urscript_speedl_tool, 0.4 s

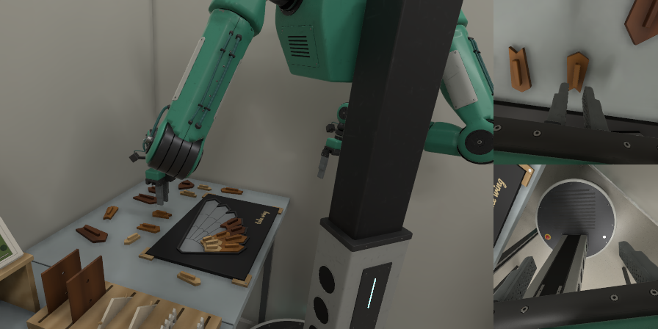R 321 382 996, -13 99 -8, 86 16 48, 110. L -251 498 964, 2 100 -1, 32 0 95, 19. Base. Camera 561, 2 34 94, 100 -7 0

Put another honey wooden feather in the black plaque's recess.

speedl(in_tool([0.001, 0.000, 0.000, 0.00, 0.00, 0.00]), a=5) # right
rq_move(0) # right
speedl(in_tool([0.024, -0.002, 0.027, -0.01, 0.00, -0.12]), a=5) # left
rq_move(211) # left
set_base([0.000, 0.000, 0.000])
